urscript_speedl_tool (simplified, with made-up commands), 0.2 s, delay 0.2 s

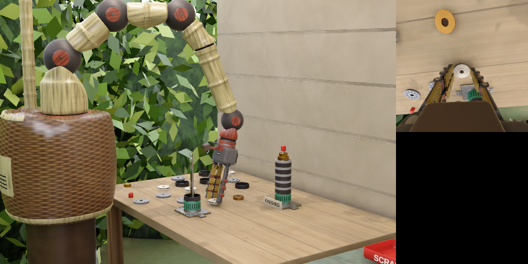R 59 544 2030, -22 97 -11, 46 0 -89, 45. Base. Camera 581, 0 15 99, 100 1 0

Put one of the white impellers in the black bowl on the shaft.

speedl(in_tool([-0.085, 0.012, -0.214, -0.02, 0.02, -0.07]), a=5)
rq_move(173)
set_base([0.000, 0.000, 0.00])
